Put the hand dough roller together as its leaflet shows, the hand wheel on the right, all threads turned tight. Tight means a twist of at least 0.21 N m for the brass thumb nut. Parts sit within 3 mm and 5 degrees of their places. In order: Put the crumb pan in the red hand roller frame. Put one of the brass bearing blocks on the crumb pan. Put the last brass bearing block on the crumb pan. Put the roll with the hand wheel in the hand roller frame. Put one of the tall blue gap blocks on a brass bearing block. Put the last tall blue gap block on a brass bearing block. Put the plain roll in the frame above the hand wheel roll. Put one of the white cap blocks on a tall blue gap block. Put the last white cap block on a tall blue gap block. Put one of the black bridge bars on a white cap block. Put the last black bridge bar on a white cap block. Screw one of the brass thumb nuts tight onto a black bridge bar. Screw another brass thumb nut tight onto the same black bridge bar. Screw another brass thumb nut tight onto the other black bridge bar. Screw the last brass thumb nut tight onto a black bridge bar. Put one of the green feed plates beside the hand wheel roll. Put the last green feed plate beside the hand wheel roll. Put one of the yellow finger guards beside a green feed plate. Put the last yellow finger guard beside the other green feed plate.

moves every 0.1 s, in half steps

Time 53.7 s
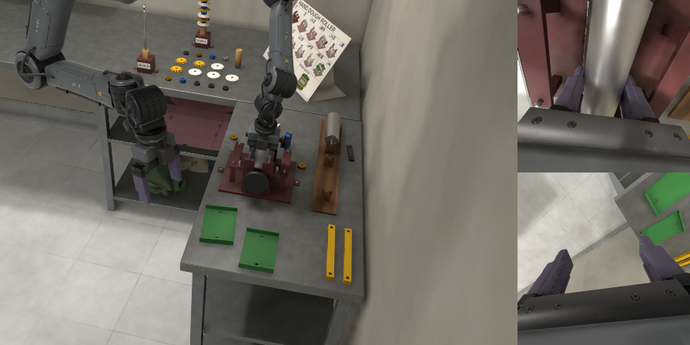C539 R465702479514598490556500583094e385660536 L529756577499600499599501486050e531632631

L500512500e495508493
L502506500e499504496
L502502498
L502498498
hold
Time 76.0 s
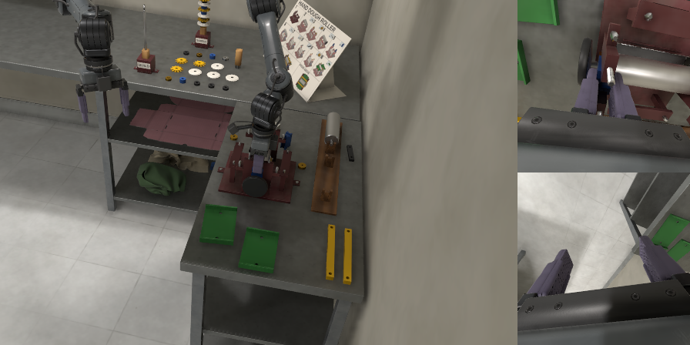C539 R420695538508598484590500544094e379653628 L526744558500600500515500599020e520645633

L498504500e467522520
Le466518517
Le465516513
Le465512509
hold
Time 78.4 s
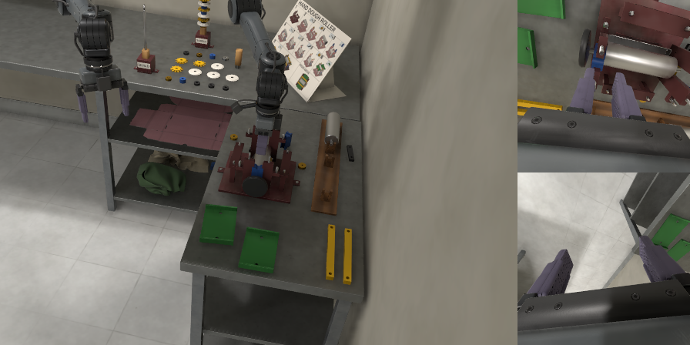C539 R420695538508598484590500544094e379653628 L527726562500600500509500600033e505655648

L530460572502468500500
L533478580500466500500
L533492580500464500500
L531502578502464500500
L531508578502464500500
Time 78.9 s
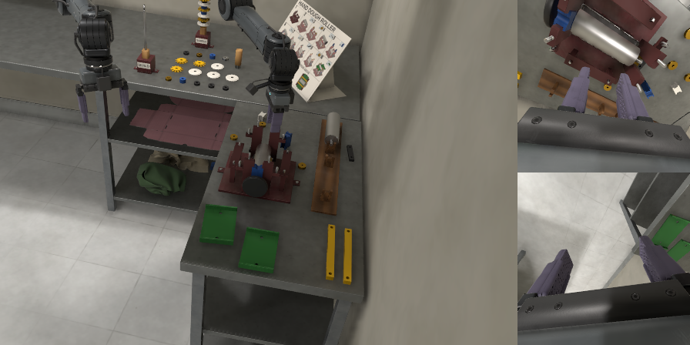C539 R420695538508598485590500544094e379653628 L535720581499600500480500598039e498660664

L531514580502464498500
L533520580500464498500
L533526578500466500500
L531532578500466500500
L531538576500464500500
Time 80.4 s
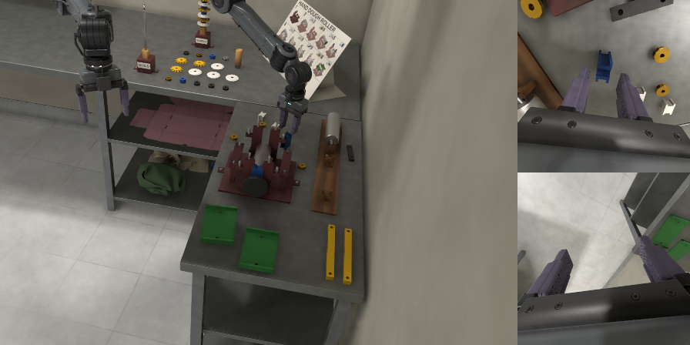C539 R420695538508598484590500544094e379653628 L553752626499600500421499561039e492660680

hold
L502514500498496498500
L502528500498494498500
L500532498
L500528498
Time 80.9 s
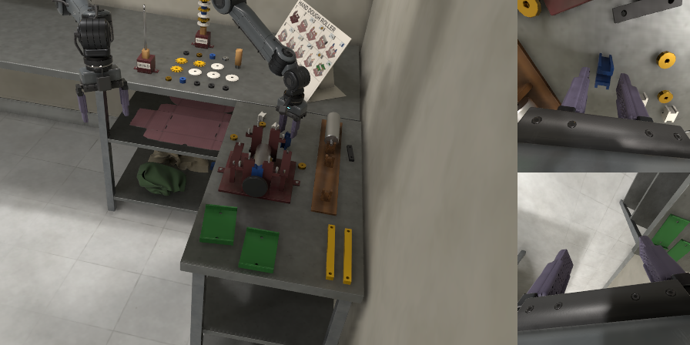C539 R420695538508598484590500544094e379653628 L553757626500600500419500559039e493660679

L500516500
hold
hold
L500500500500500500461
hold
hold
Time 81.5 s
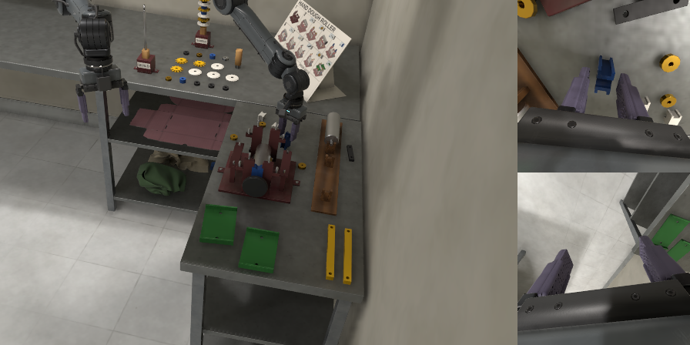C539 R420695538508598484590500544094e379653628 L553759626500600500419500559039e494660679

hold
hold
hold
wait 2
L500482500
L498462498500502500500
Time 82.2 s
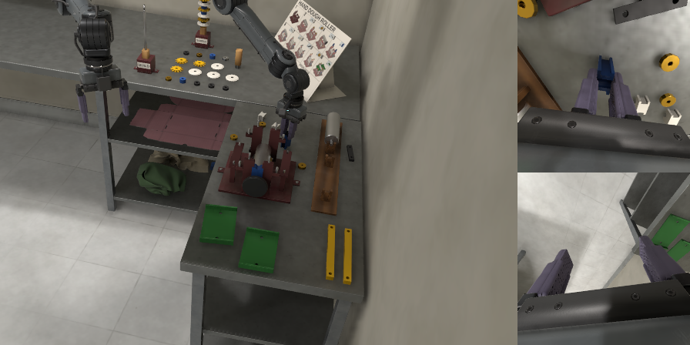C539 R420695538508598484590500544094e379653628 L553759626500600500419500559020e493660679

L490442488500516500500
L480428478500530500500
L472418468500540500500
L467416463502548500500
L464416458502554500500
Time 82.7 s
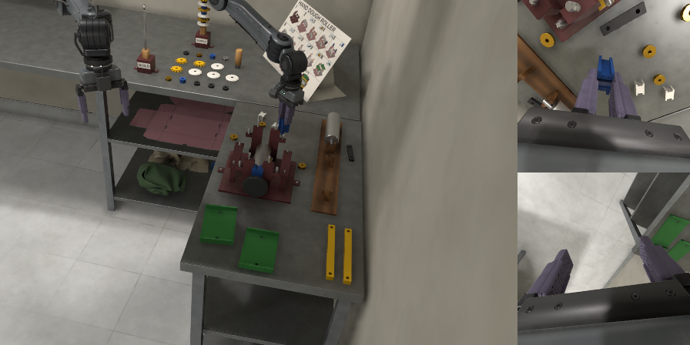C539 R420695538508598484590500544094e379653628 L547738619501600500440500580020e488659684

L462416455500558500500
L460418455500560502500
L458424455502560502500
L457434450500562500500
L462452455500558500500e493502466
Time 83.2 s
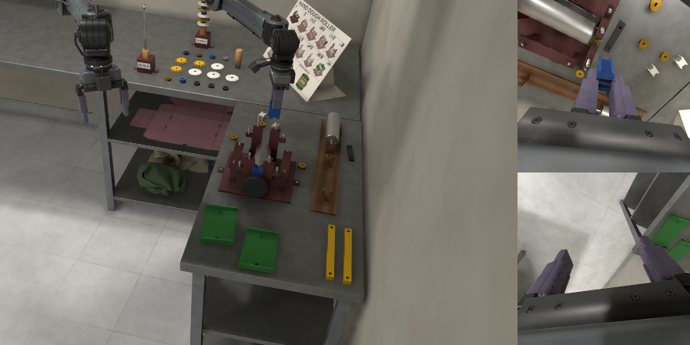C539 R420695538508598484590500544094e379653628 L537718608500600500487500599020e486660681

L474496468500540500500
L487538483500520502500
R500500502 L495548497500508502500
L498538500500502500500
L500522500
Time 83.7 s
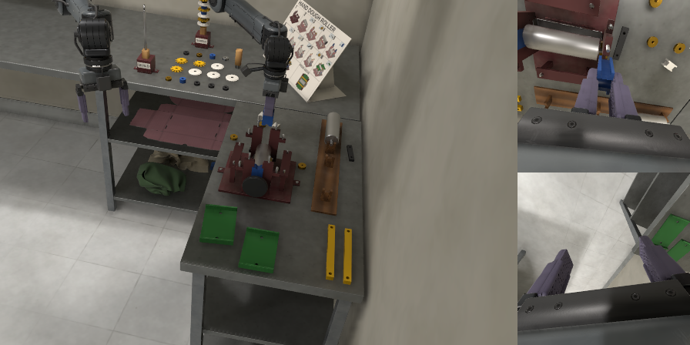C539 R420695538508598484590500544094e379653628 L532721602500600500514500599020e490660680

hold
hold
hold
L500506502
L502512502500500502500
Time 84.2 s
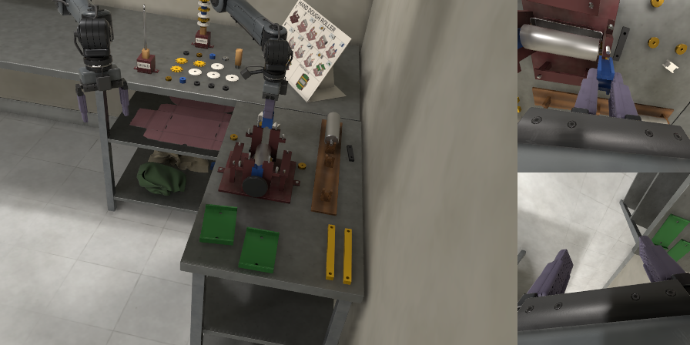C539 R420695538508598484590500544094e379653628 L532724602500600500514500599020e491660680

L502514502
L500512498
L500516500
L500522500
L500532500
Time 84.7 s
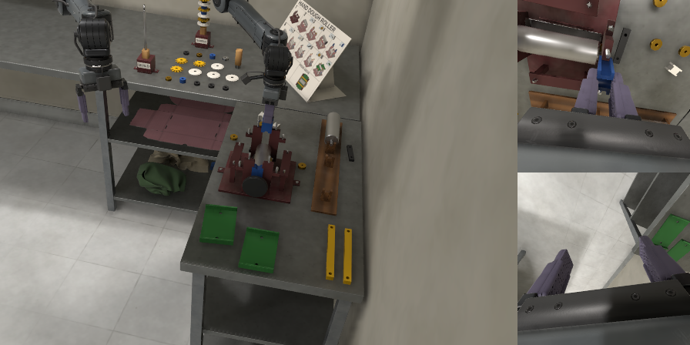C539 R420695538508598484590500544094e379653628 L532729603500600500514500599020e493660681

L500540500
L500544500
L498546500
L500542500
L500532500
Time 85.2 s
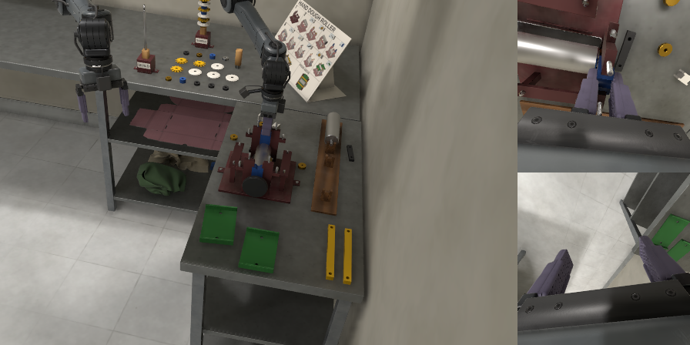C539 R420695538508598484590500544094e379653628 L533740603500600500514500599020e499660681

L500520500
L500514500
L500510500
L500506500
hold
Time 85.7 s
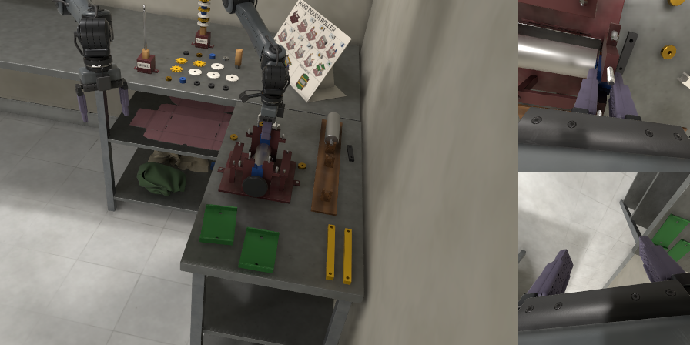C539 R420695538508598484590500544094e379653628 L533744603499600500514500599020e500660680

hold
L500500500500500500510
L500500500500500500507
hold
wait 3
L498498500
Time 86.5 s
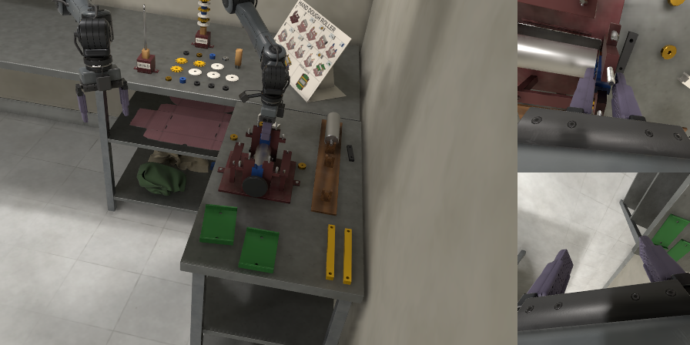C539 R420695538508598484590500544094e379653628 L533744603500600500514500599027e500660680

L500484500
L500466500
L500450500
L502438502500502500500
L515426507500512500500
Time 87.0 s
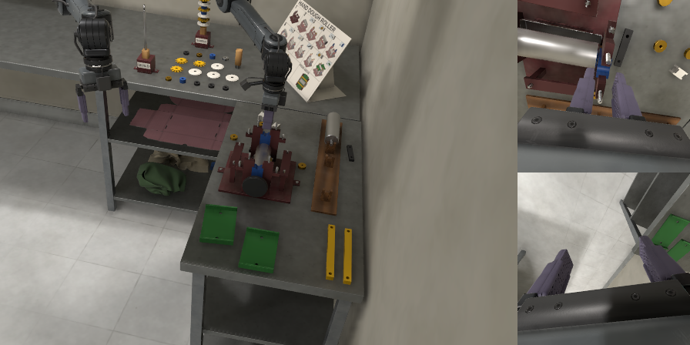C539 R420695538508598484590500544094e379653628 L533732603499600500516500599027e495660681

L531422519500522500500
L555438532500538500500
L570460545500552500540
L582482549500558500540
L586498550500560498540
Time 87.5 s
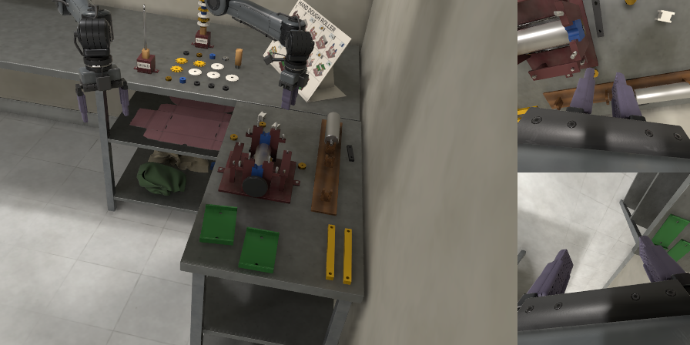C539 R420695538508598484590500544094e379653628 L548720612499600499551501586027e488660674

L587512553500562498540e548502477
L585520554502562500540
L584526550500560500532
L580532549500558498500
L580538549500558498500
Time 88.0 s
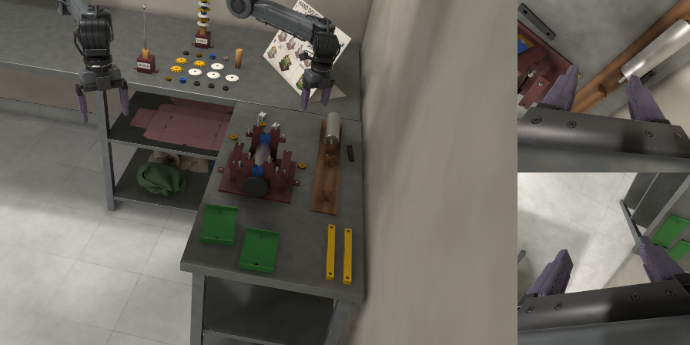C539 R420695538508598484590500544094e379653628 L573727628500600500592500538068e505660674

L578542547500556500500
L576546546500554500500
L570550545498552500500
L561554539498544500500
L551556531500536500500
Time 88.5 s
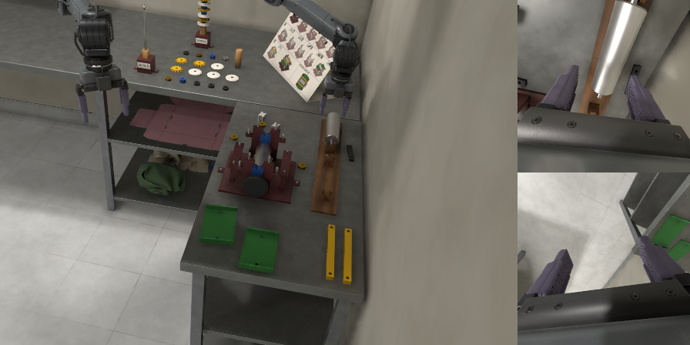C539 R420695538508598484590500544094e379653628 L593741640499600500600501491068e532651686

L531548519500522498500
L514534509498510498500
L502520502
hold
hold
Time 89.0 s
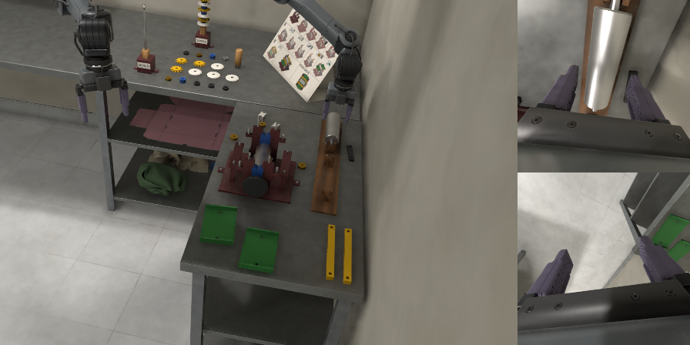C539 R420695538508598484590500544094e379653628 L596747642500600499599500484068e537648685

hold
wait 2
L498514500502500500500
L498532502
L498544500
L500550500
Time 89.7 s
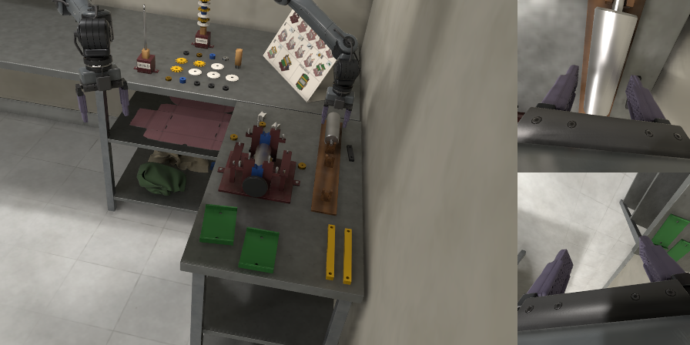C539 R420695538508598484590500544094e379653628 L595753642500600500599500484068e538648682

L500544500
L500532500
L500516500
hold
hold
L500500502500500500460
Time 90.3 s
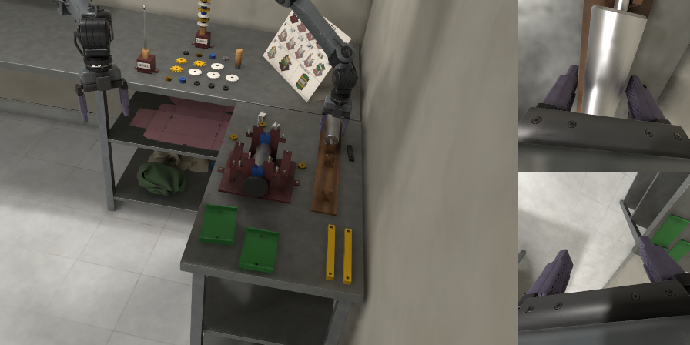C539 R420695538508598484590500544094e379653628 L595760642500600500599500484068e541647676

L500500500500500500460
L500500500500500500460
hold
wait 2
L500500500500500500460
L500500500500500500460
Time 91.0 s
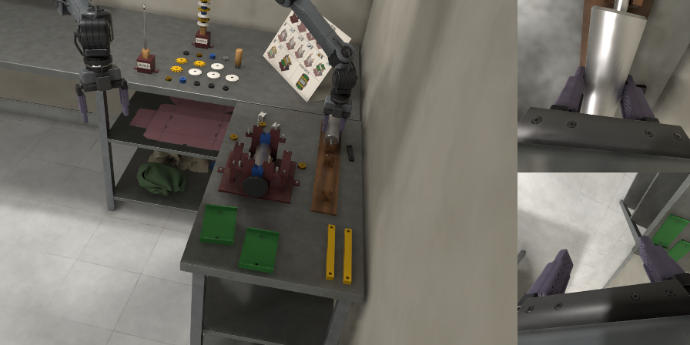C539 R420695538508598484590500544094e379653628 L595760642500600500599500484049e541647676

L500500500500500500490
L500500500500500500490
L500500500500500500490
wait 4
L500482500
L499462496
L499442484500500500500
L496436469
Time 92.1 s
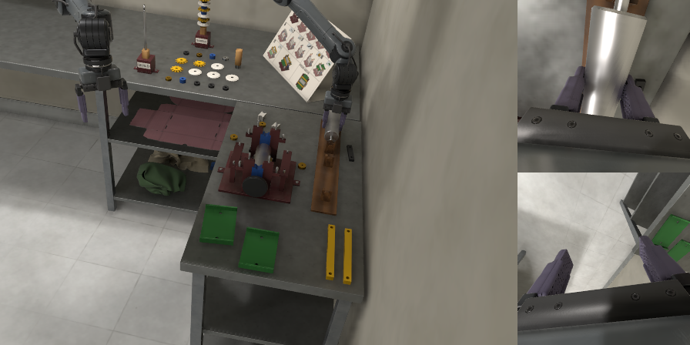C539 R420695538508598484590500544094e379653628 L594754641500600500599500484049e538648681

L485434442
L474440419
L466448407
L460454408
L453458413500498500500e468516457
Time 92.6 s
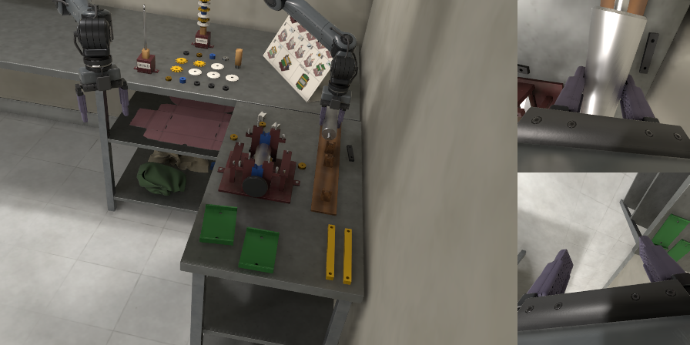C539 R420695538508598484590500544094e379653628 L586740620500600501599500484049e533651676

L448460416e464516456
L441462419e461514459
L436462424e459514461
L429464430e456514464
L424466433e453514468
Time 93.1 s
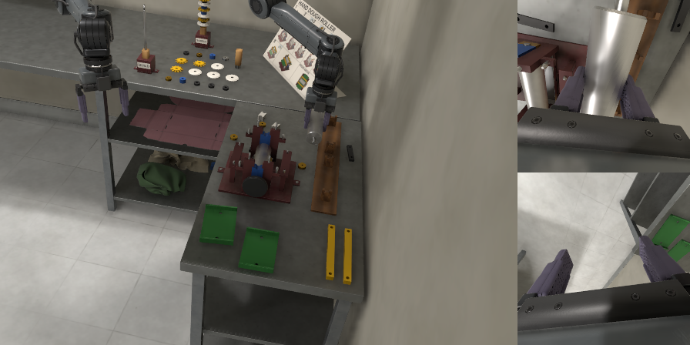C539 R420695538508598484590500544094e379653628 L569730599500600501599500485049e522655665

L419468438e450512473
L415472446e448510477
L410474451e448510483
L407478456500498500500e451510488
L403486464e456508497
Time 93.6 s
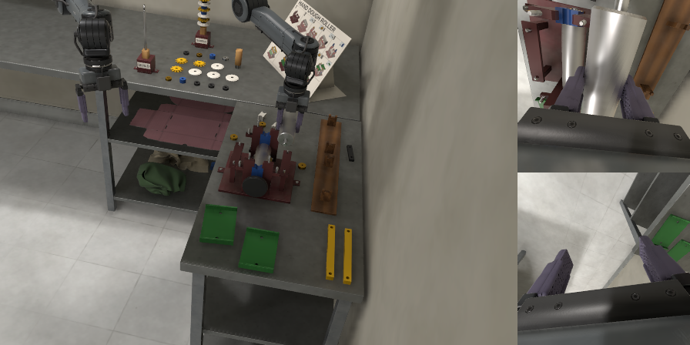C539 R420695538508598484590500544094e379653628 L545724585500600501599500486049e509658659

L408496471e467506503
L433520480e496502507
L466542489e523500509
L491546496e527498506
L500534498
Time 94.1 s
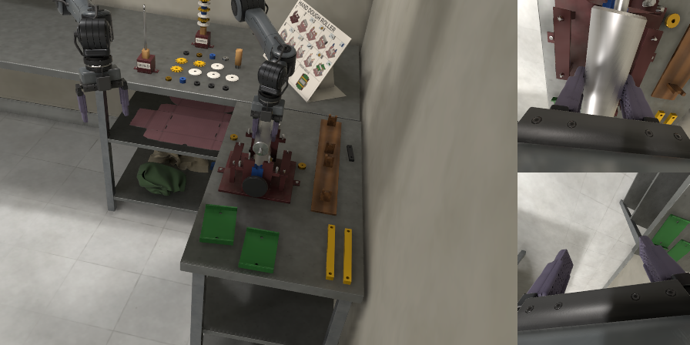C539 R420695538508598484590500544094e379653628 L529731580500600501599500486049e510658661

L502516500
L504502501
hold
hold
hold
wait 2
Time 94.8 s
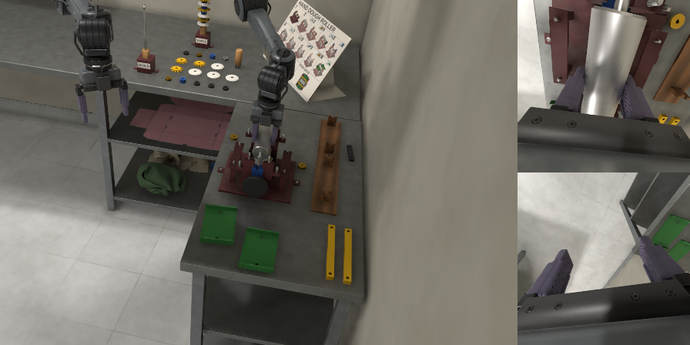C539 R420695538508598484590500544094e379653628 L529734580500600501599500486049e511658661

L503494496
hold
hold
hold
L498496502498500500500
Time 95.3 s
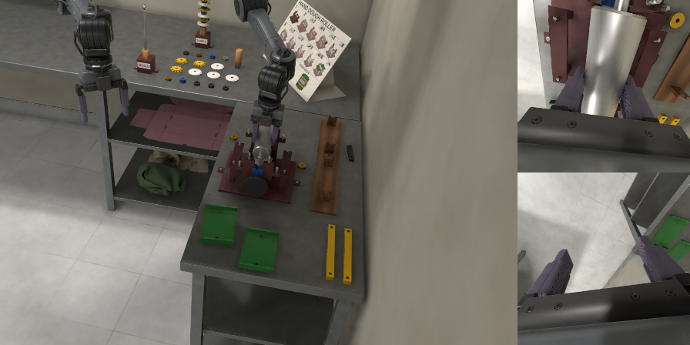C539 R420695538508598484590500544094e379653628 L529734580500600500599500486049e511658661

L497500504496502501500
L499508504
L502514500
L502512498
L500508498
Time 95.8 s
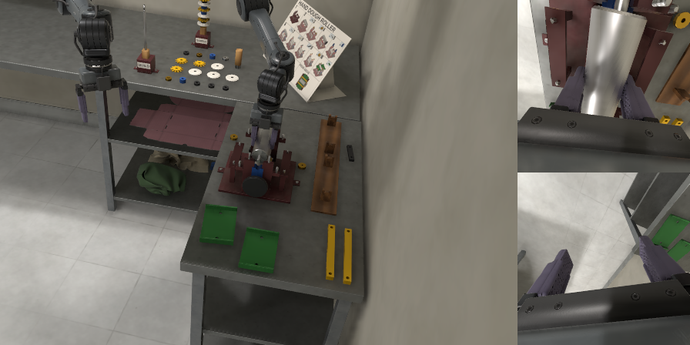C539 R420695538508598484590500544094e379653628 L529738580499600499599500485049e513657662

L500510500
L500514500
L500516498
L500516498
L500512498
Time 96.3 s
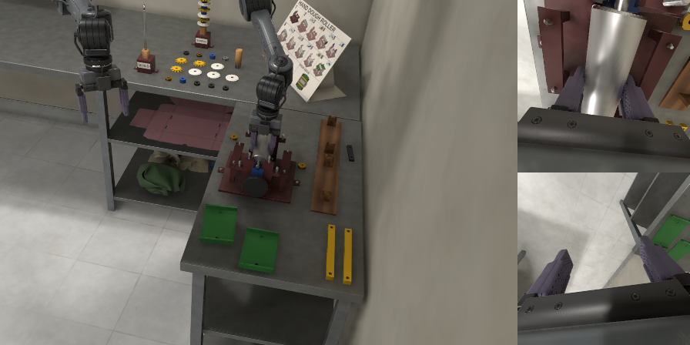C539 R420695538508598484590500544094e379653628 L529744580499600499599500485049e515657661

L502506500
L502500500
hold
L500496498
hold
L500500498500500500510
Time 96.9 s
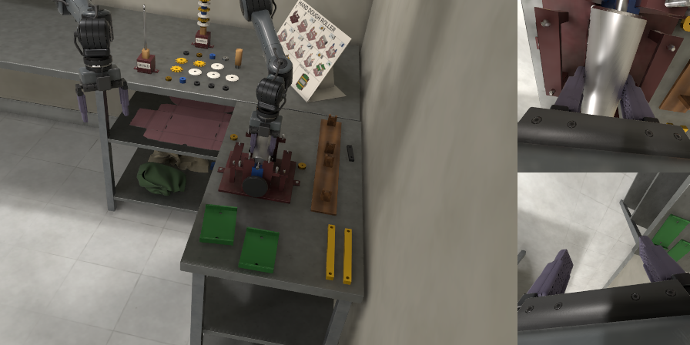C539 R420695538508598484590500544094e379653628 L529745580500600500599500485049e515657660

L500500498498500500507
L500500498498500500500
hold
hold
hold
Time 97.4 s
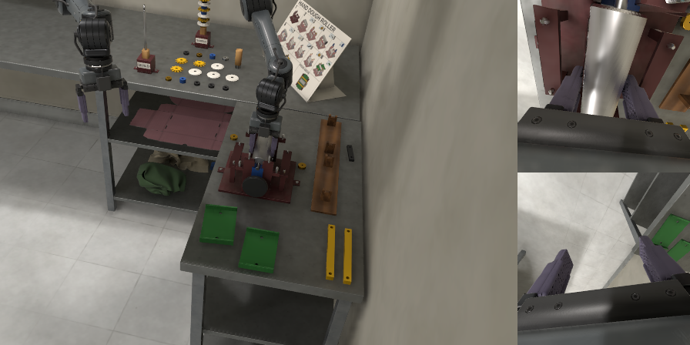C539 R420695538508598484590500544094e379653628 L529745580500600499599500485056e515656660

L500498502
L500480500
L500462502
L497444504500498500500
L499438504500496500500
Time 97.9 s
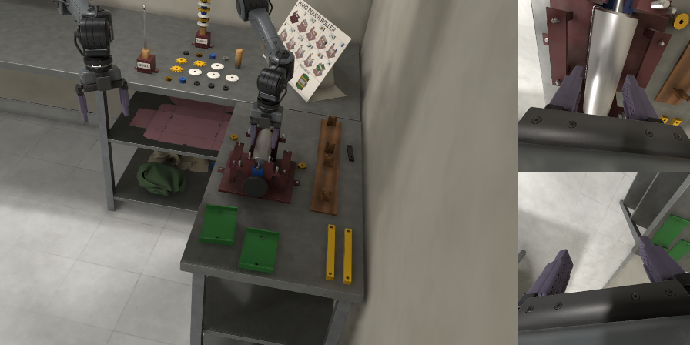C539 R420695538508598484590500544094e379653628 L529735581500600499599500486056e512658662

L499460504500496500500e488504500
L502486502e514496493
Le527492489
L499496504500494500483e522494494
L499476533500468502500e473508521
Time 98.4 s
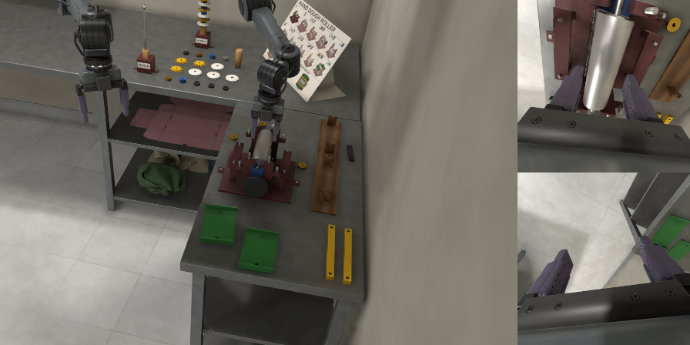C539 R420695538508598484590500544094e379653628 L529731581500600499599499489056e514657662

L501458566500440502500
L500470590502422500500
L503488597502414500500
L507500597502412500500
L507508597502412500500
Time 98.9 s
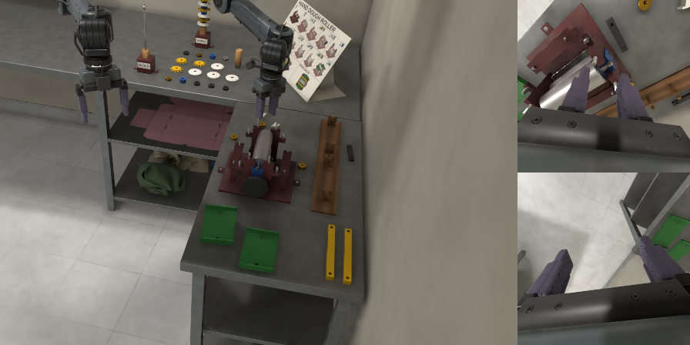C539 R420695538508598485590500544094e379653628 L530725606500600499577501564039e493660680

L503516595500412500500
L503520595500412500500
L505526595502412500500
L503530595502412500500
L503534593500414498500e463474560
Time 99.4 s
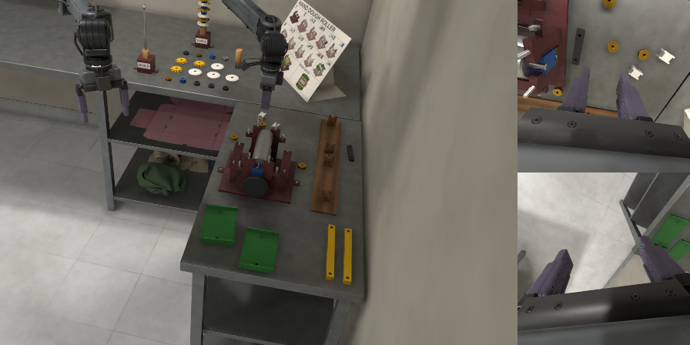C539 R420695538508598484590500544094e379653628 L531732633500600500502500600039e481655700

L503538595500414498500e458474546
L505542593500414500500e448478524
L502548592500414500500e442482502
L502554590500416500500e451488492
L503560584500422500500e465494483
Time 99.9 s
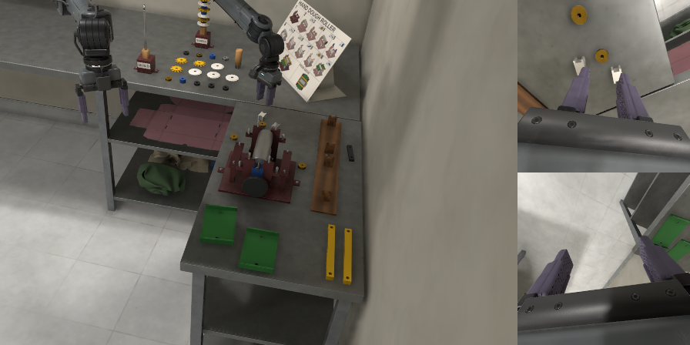C539 R420695538508598484590500544094e379653628 L532746658500600500428500570039e467650704

L504566570500434500500e481502474
L503568554500448500500
L501558533500470500500
L500542512500488498500
L502520502
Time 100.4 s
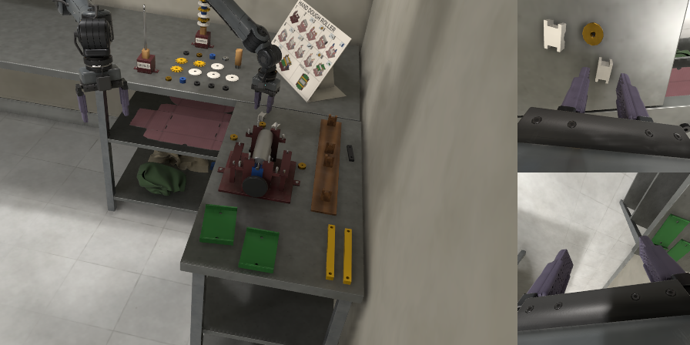C539 R420695538508598484590500544094e379653628 L532760669500600499409501542039e466651698

hold
L500500500
hold
L500502500
L500510500502502502500
L502522502
